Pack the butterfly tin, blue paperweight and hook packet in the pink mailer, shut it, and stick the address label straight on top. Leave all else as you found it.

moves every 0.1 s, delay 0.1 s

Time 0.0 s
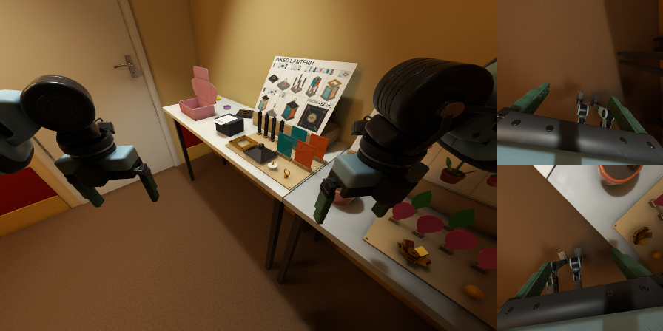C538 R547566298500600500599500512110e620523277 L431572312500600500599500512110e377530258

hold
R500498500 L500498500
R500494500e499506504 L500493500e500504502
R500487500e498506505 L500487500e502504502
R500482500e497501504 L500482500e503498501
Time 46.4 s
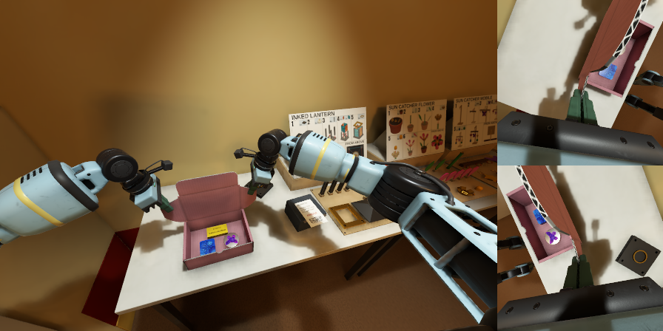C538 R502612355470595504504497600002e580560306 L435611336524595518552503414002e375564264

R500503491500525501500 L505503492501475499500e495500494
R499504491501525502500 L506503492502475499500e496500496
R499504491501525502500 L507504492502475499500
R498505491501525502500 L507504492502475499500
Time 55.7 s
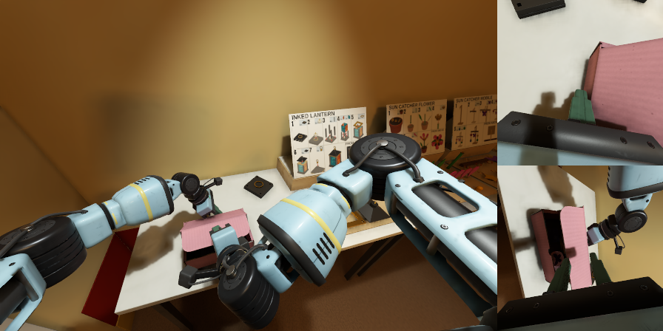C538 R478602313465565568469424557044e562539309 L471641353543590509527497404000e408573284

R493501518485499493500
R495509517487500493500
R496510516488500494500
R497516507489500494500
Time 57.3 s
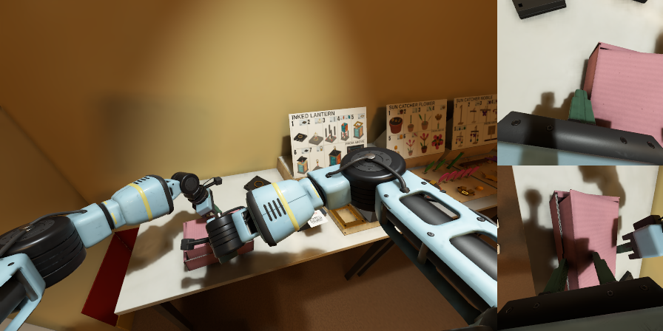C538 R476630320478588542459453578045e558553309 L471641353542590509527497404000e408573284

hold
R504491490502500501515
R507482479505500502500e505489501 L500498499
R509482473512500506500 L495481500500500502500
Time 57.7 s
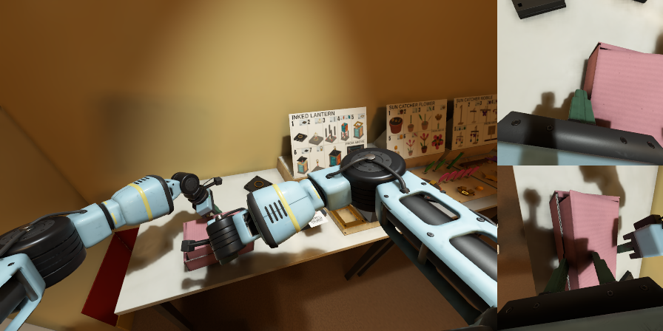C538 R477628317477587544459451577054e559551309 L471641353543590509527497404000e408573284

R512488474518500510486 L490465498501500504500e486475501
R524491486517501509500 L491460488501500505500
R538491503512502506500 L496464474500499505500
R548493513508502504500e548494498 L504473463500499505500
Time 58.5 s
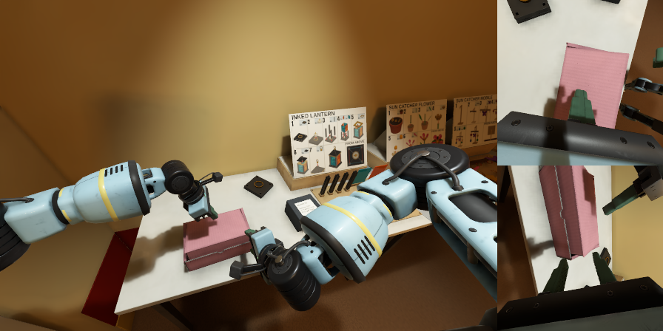C538 R506619317467565568471424558046e591547304 L472620331530595512528503404000e393558280

R522494544505502502500e535501485 L508519475499500502500
R505494552505503502500 L504522486
R496497553505503502500 L502525490
R501498546506502503500 L501523494
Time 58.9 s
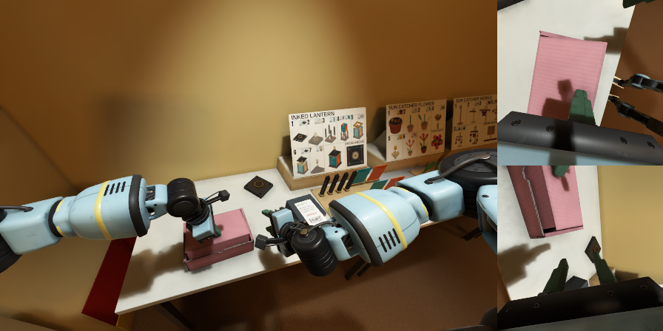C538 R514617336468558574475419553046e599548301 L475628322527596512528504404000e393562280

R515501533507502503500 L501521496
R532505509506502503500e526510485 L501519498
R543509486505502503500 L501517498
R547510476505502503500e546521465 L501514499
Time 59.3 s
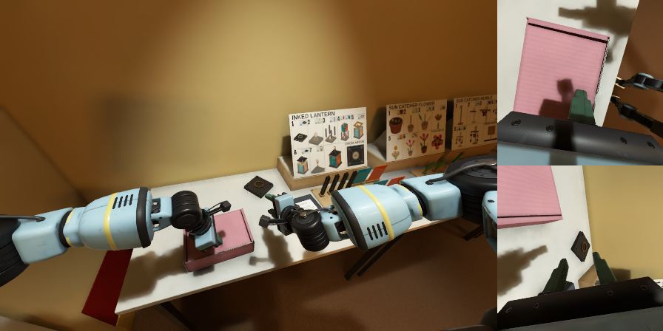C538 R523618346468550580480414546046e609552295 L475635321528595512528504404000e393565279

R548511476505502503500e546521460
R547511477505502502500e543518456
R547511477505502502500e540515452
R548511482506502502500 Le503503501
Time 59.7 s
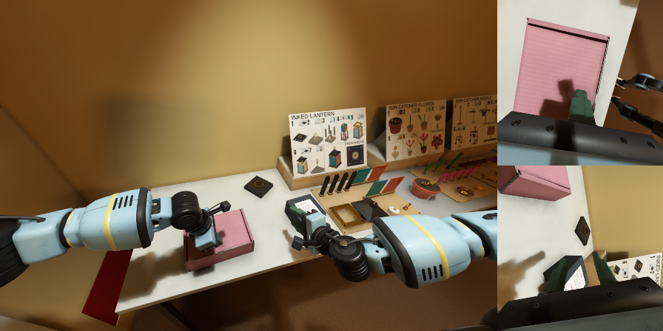C538 R544622334468544584484410540046e628560276 L475634321527595512528504404000e393565280

R549514489505502503500
R547518504505502503500
R542521516505502502500
R525514514
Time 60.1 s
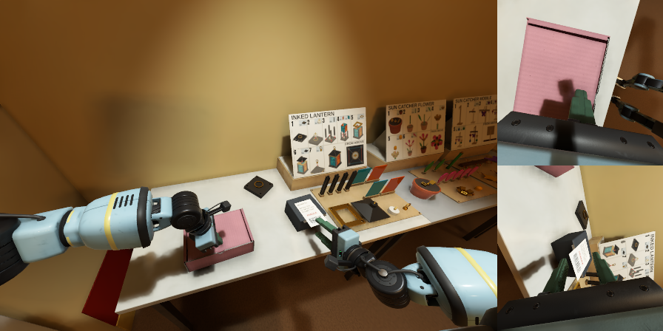C538 R562628331469537588488407535046e636560264 L475635321527595512528504404000e394565280

R509505506
hold
hold
hold
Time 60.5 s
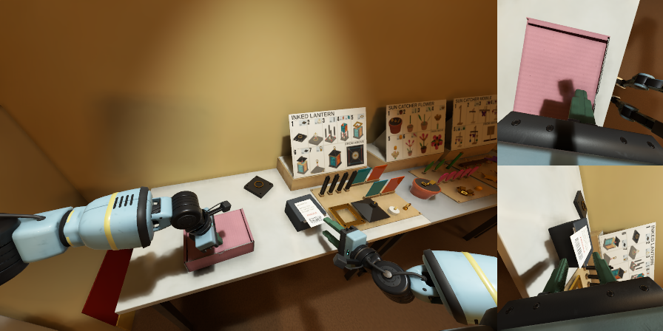C538 R568631334470534589489406532046e637561262 L475634321527595512528504404000e394565280

hold
R499500503
R499500504
hold
hold
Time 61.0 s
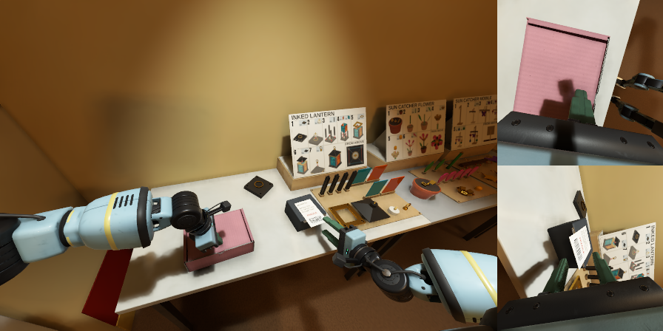C538 R568631335470534589489406532046e637561263 L475634321527595512528504404000e394565280

hold
R495504511 L501504499
R491507520 L501493499
R491505519 L501483500
R496503510e493500511 L500476501
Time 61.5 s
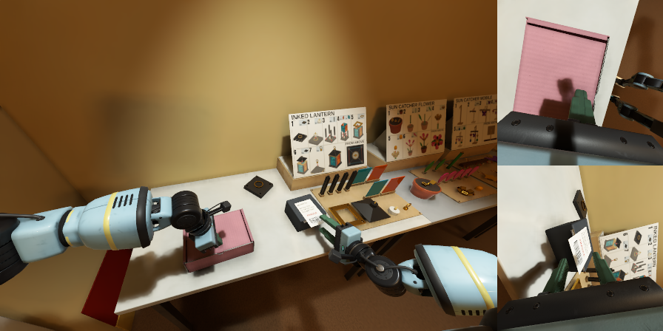C538 R566633339470534589489406532046e634563266 L476632320527596511528503404000e393563279

R499502503 L500484499
hold
hold
R500501501500500500460
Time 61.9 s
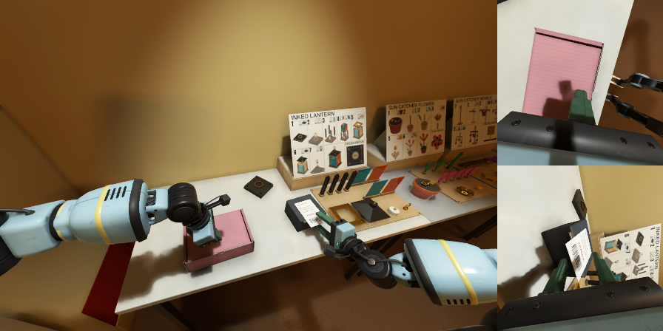C538 R565634341470534589489406532046e633563268 L476627320527596511528503404000e393561280

R500500500500500500460
R500500500500500500461
hold
R500501500
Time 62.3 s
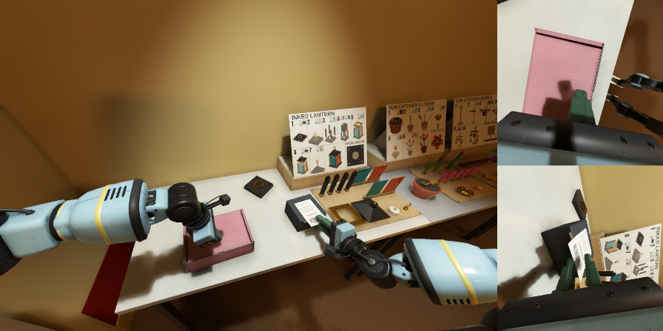C538 R565634341470534589489406532010e633563268 L476627320527596511528503404000e393561280

hold
R500499499 L499500502
R501490497501500501500 L496494513
R501478493503500502500 L493487524
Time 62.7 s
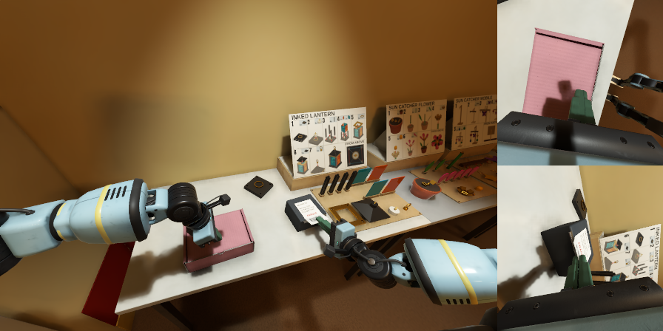C538 R565633341470534589488406531000e633562267 L475627321527596511528503404000e393561280

R495468490507500503500 L491483530
R485465490510500504500 L491484530
R468478490507501503500e490507515 L491484531e507490506
R453493490504501502500e477515532 L491486528e507490506
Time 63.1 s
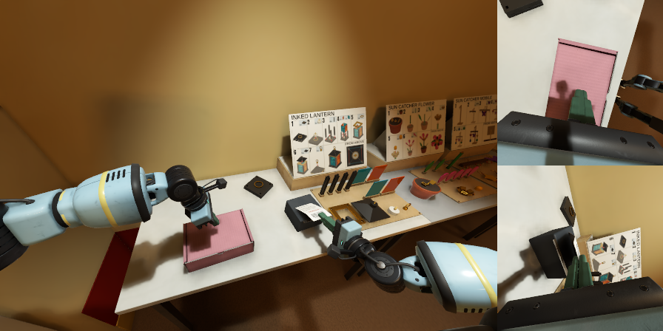C538 R561620338469523592492403521000e634562267 L472620334527596511528503404000e395557282

R446501490e468521539 L494491518
R446503489501501500500e463525537 L498497507501500500500
R447503488501501500500e459527534
R447503488502501501500e456528530
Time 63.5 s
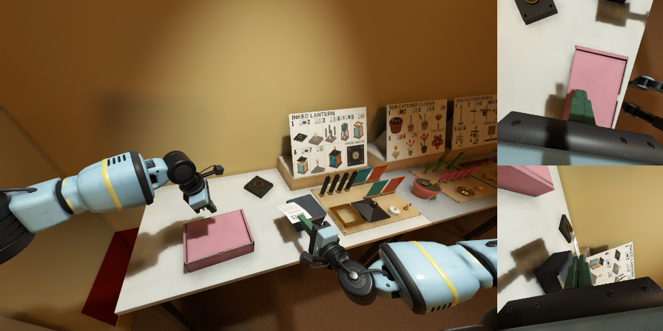C538 R538620333470520593494402519000e619571282 L470616340527595512528503404000e397555283

R447503489e452528526
R446503490501501500500e450527522
R446503489501501500500e448526517
R447503489501501501500e447524513
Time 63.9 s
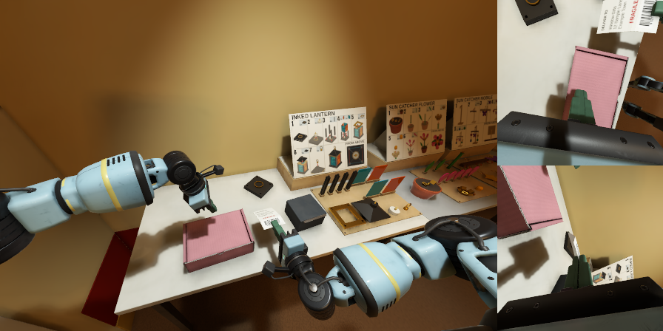C538 R515621328471517594494402517000e597583292 L470616340527595512528504404000e397555283

R447503489502501501500e446523509
R448503489e446521504
R451503490502500500500e451517500
R456505491502500501500e455515497
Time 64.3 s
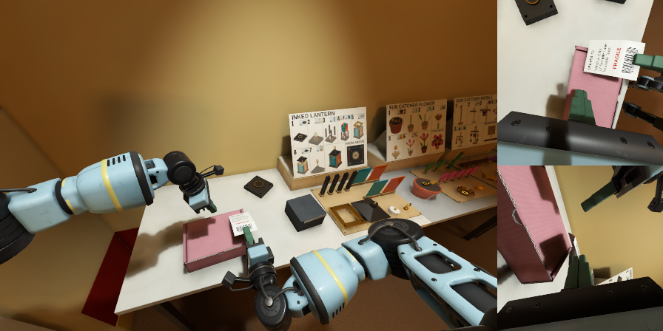C538 R492622324472515595496401514000e575592294 L470616340527595512528504404000e397555283

R461507492502500501500e460513495
R466506492503500501500e466511494
R480503495
hold
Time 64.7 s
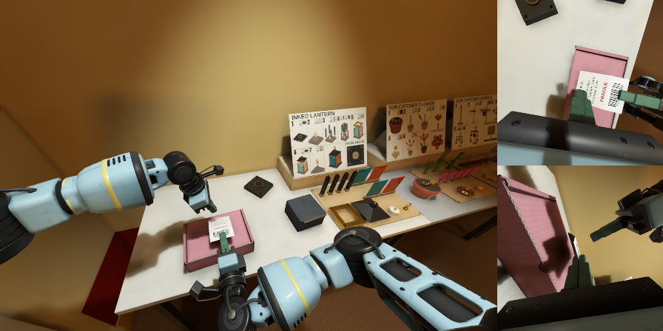C538 R476624321472510596497401510000e561597292 L470616340527595512528504404000e397556283

hold
hold
hold
hold
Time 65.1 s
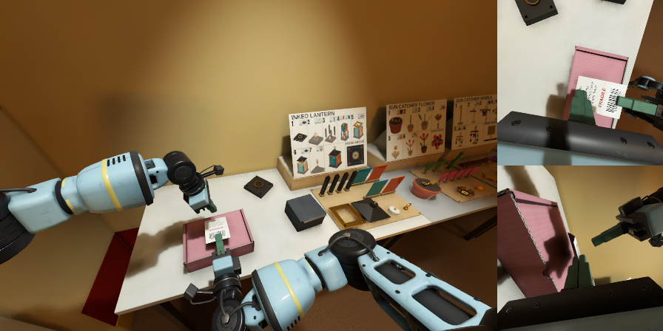C538 R476625321472510595497401510000e561597292 L470616340527595512528504404000e397555283

R500501499
hold
hold
hold
R499508500 L500515498
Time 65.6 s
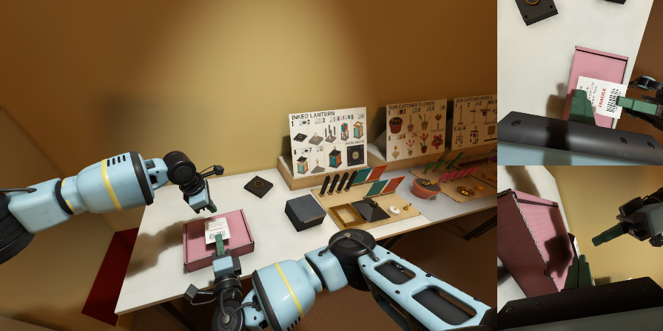C538 R476625320472510595497401510000e561597292 L470616340527595512528504404000e397556283

R499516501500499500500 L500531496500499500500
R500520502500498500500 L500539495500498500500
R500518503 L501534497
R500512501 L501527498
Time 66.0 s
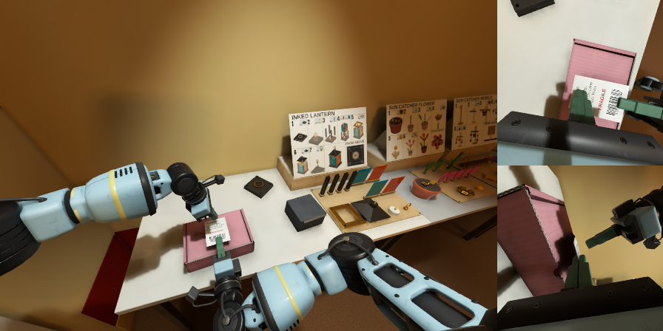C538 R476631321470510595497401510000e561599290 L470629338527595512530504405000e397563282

R500504500 L500518499
L500508499e502500501
R500501500500499500512 L499508499
R500500500
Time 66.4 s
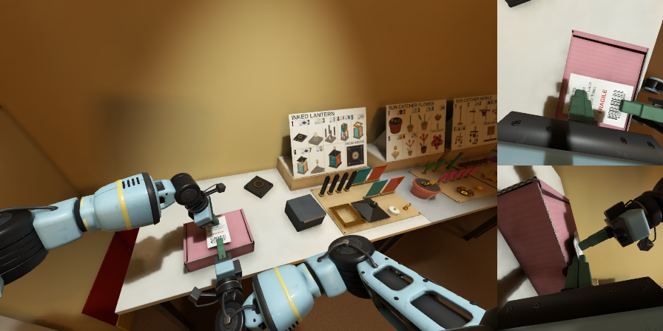C538 R476633322470510595496401509000e561600290 L470634339528595513530504405000e398564283

R500499499499500500500
R500500499
R501499498
R503499492e501499501
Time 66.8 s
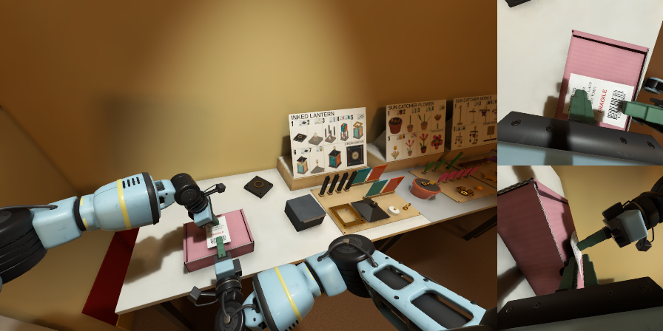C538 R475632322470510595496401510012e561599290 L470634339528595513530504405000e398564283

R505499484 L500506499
R506499481 L500498498
R508496483 L501491495
R520488485497500499500 L506489482
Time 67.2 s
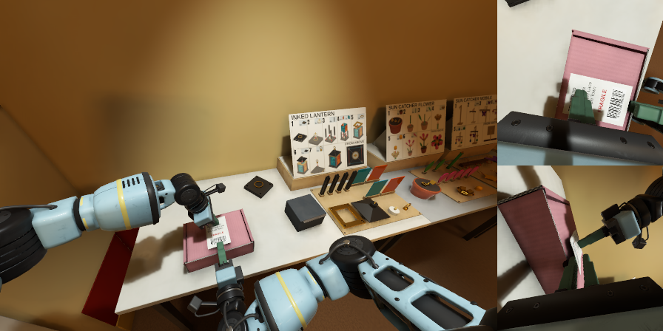C538 R477632316470511595496401510012e561600289 L470633338527595512530504405000e398564282

R534481487494500498500e531489507 L510495470
R542480495493500498500e540482510 L508505476
R544484503492500498538e545479508 L503509492
R545489511491500497500e549476505 L500512500
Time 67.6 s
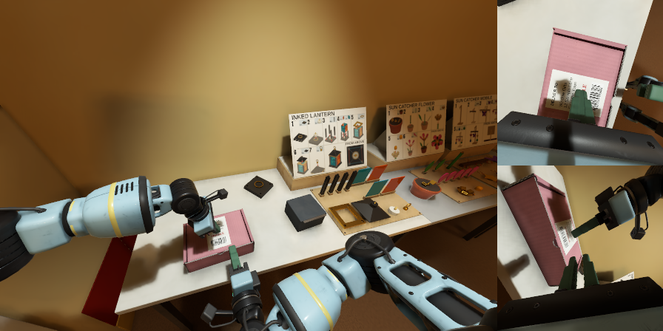C538 R492624311470520593494402519012e578594293 L473632329527595513530504405000e395564281

R544492517492500497500e551473502 L500512500
R544494520493500497500e550471498 L500508499
R540496520494500498500e546472494
R525498514496500499500
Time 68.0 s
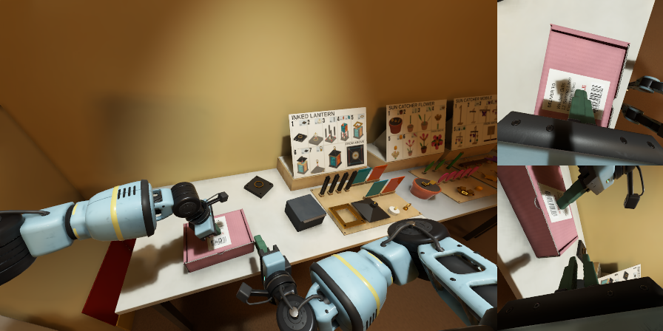C538 R509621317471531591490405529018e595585293 L473634330528595513530505405000e395564281

R508499506 L500507499
L500499498
L501491495
L506489482
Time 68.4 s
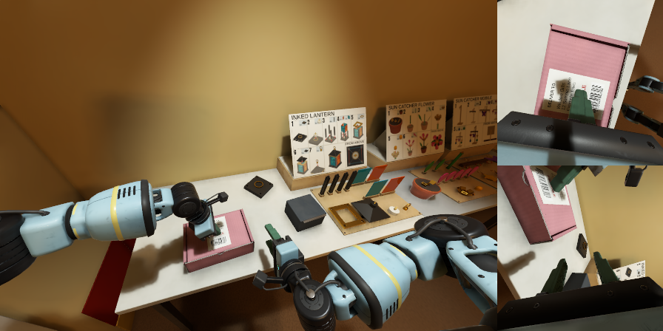C538 R515620320471534589489406533050e602580291 L473634329527595513530504405000e395564281

L510495471
L507505477
L503509492e501502500
L500512499
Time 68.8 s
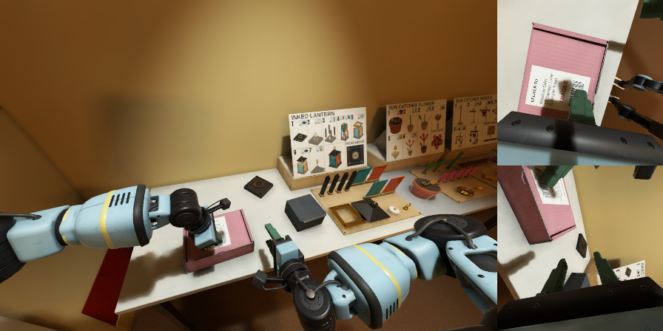C538 R515620320471534590489406532050e602580291 L476633320527595513530504405000e393564280

L500511500
L500508500
hold
hold
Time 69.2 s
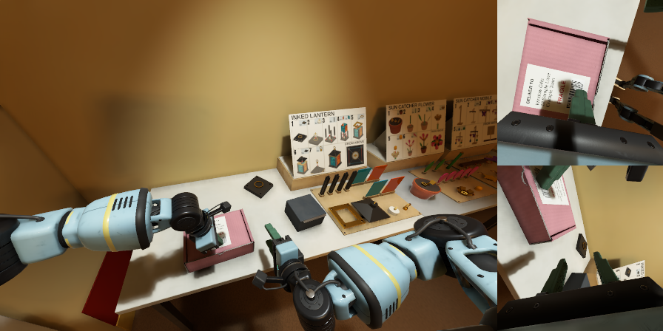C538 R515620320471534590489406532050e602581291 L476634320528595513530504405000e393565280

hold
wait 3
R500500502
hold
hold
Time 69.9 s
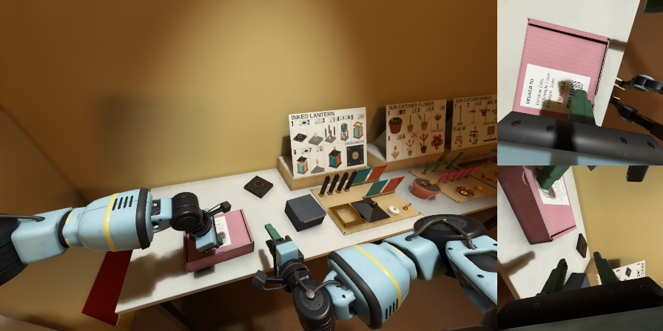C538 R515620320471534590489406532050e602580291 L476634320527595513530504405000e393565280

hold
L500493500
L498478499499500500540
L493465498500500500540
L484465493500500500540
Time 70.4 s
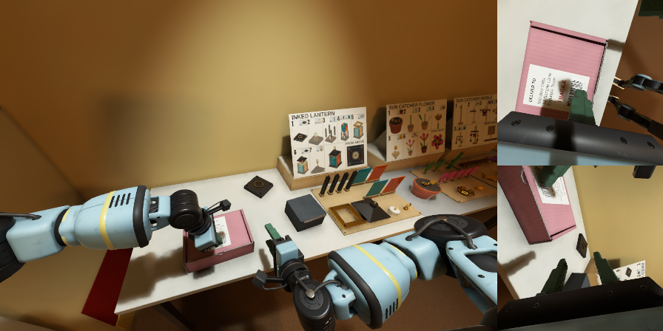C538 R515620320471534590489406532050e602580291 L475628319527595512530504405011e391561279

L473471488500500500540e474480484
R500501500 L464476485500500500528
L460478483
L460479483
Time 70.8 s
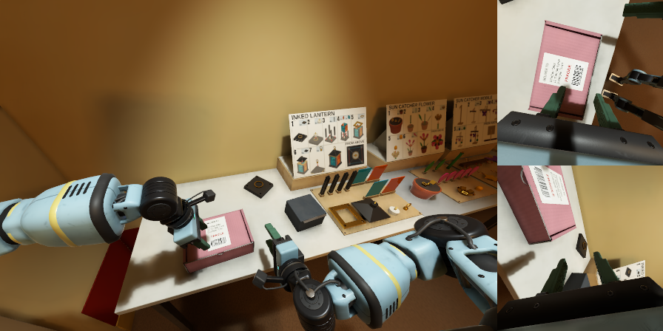C538 R515620320471534590489406532050e602580291 L463616314527595513530504405060e378553269

L460479483499500500500
L463480484
L477488490
hold
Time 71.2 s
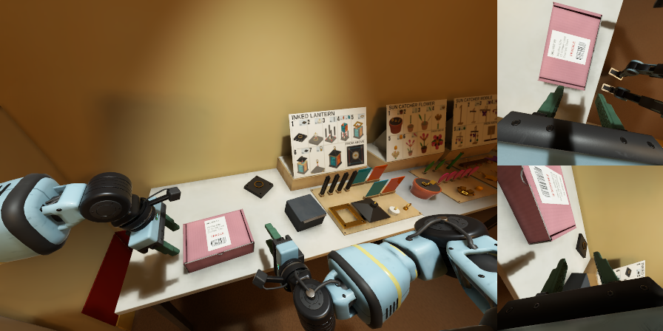C538 R515620320471534590489406532050e602580291 L446607307527595513530504405060e368550256

L500501500
hold
hold
hold
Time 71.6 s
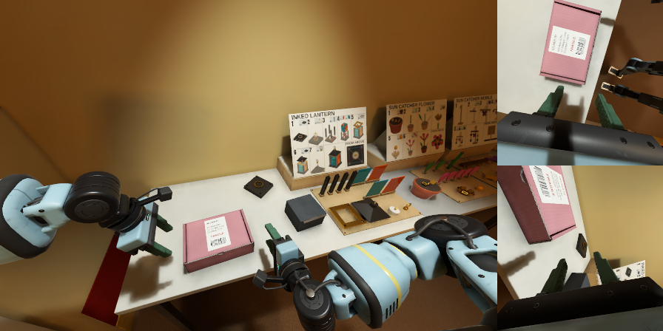C538 R515620320471534590489406532050e602580291 L446607307527595512530504405060e367550256

hold
hold
hold
hold
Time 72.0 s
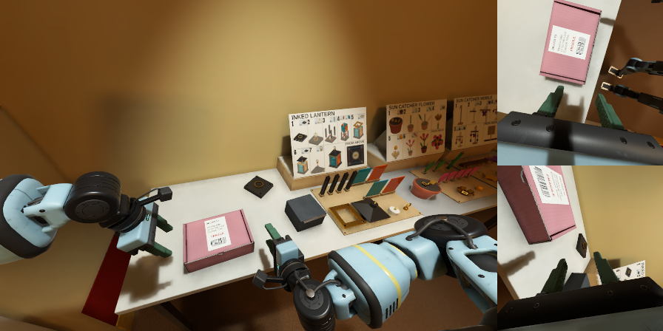C538 R515620320471534590489406532050e602580291 L446607307527596512530504405060e367550256

hold
hold
hold
hold
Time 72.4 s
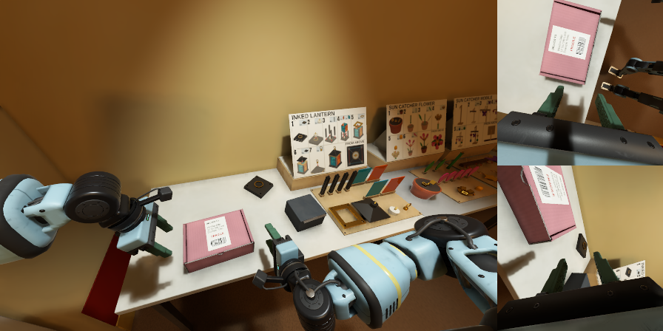C538 R515620320471534590489406532050e602580291 L446607307527596512530504405060e367550256

done
